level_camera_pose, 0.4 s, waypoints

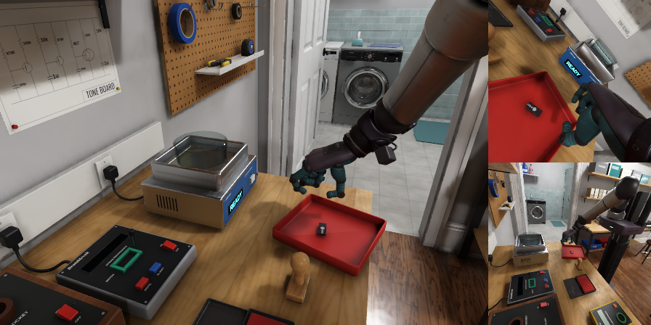R 151 388 589, -8 99 8, -98 -9 17, 26, tips 16 18 106, 16 76 108, 6 43 74, -10 40 66, -21 39 59. Camera 438, -1 45 89, 100 2 0
R538597397492599508402491517026t500500500i500500500m500500500r500500500l500500500

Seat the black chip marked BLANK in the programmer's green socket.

R530593437486596478401486504026l499500499
